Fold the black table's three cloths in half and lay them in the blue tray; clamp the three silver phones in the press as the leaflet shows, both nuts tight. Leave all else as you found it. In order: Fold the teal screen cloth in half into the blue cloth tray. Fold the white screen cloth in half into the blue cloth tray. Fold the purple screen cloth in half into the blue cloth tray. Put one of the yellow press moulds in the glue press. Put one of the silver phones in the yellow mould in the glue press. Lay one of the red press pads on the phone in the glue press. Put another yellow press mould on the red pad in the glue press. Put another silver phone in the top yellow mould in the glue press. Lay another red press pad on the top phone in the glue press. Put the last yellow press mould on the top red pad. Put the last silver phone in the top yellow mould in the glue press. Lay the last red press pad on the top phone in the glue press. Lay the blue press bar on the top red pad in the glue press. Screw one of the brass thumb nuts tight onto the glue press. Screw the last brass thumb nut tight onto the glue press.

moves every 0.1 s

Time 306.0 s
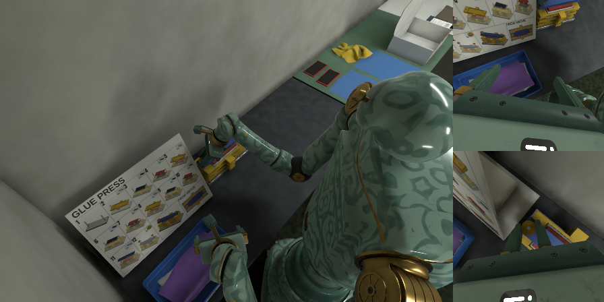C553 R478721407451587495490500600027e566700384 L495694325486578561597500522110e533688236

R500499500500513501500e505503501
R500499500500512500500
R500499500500512500500e502500496
R500499500500513500500e503501501
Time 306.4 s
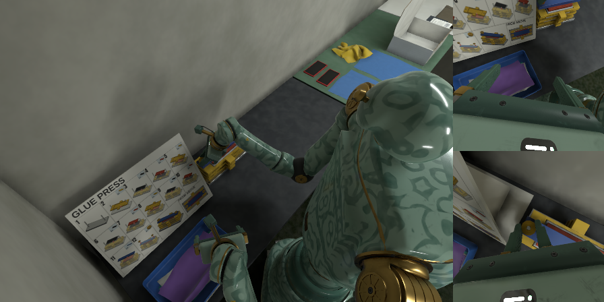C553 R478721407451587505510500600027e568701383 L495694325486578561597500522110e533688236

R500499500500513500500e503502504
R500499500500513500500e502501504
R500499500500513500500
R500499500500513500500
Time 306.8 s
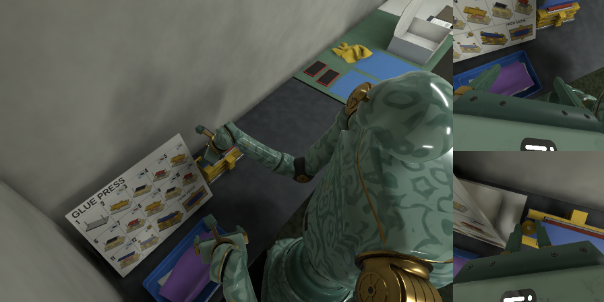C553 R478721407453587515529500596027e569701383 L495694325486578561597500522110e533688236

R500499500500513500500e499500498
R500499500500512501500e500501505
R501499500500512501500
R500499500500513500500e497498495
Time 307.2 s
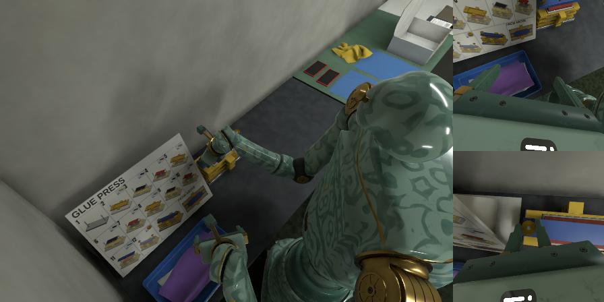C553 R478721408456587524547500588027e568701383 L495694325486578561597500522110e533688236

R500499500500513500500e496498500
R500499500500512500500e497499505
R500499500500508500500
hold
